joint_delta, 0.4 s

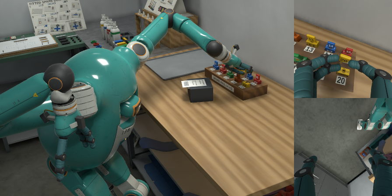R joints 127 145 -68 128 122 -116 -72, 202 -464 254, 0 0 -100, 0 100 0, 126, tips 0 -75 146, 12 74 147, -12 74 147. L joints 77 109 -64 120 -135 67 24, 524 538 113, 55 52 -65, 79 -57 22, 17, tips 0 20 130, 12 -16 131, -12 -12 130. Torso joints 386. Base. Camera 712 -1125 818, -35 82 -45, 93 36 -8

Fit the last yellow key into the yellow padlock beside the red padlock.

L491478499522453531549484t500497499i500506498m500500500
